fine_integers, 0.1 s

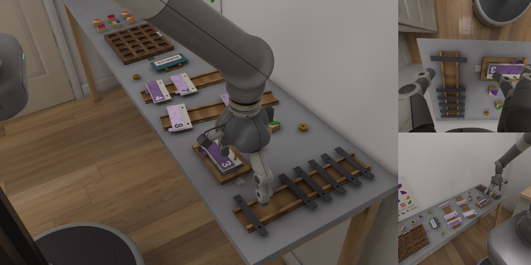R 555 -325 101, -1 2 -100, -10 99 2, 135, tips 0 -81 176, 30 125 157, 0 78 178, -30 125 157. Camera 297 -844 723, 23 72 -66, 93 -36 -7
55454,-32460,10128,1524,-31313,-379,13496,0,-8052,17555,3034,12465,15708,0,7775,17811,-3034,12453,15681

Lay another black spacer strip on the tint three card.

54894,-36213,8206,1400,-31358,-276,13463,0,-8021,17635,3034,12370,15720,0,7767,17881,-3034,12468,15713
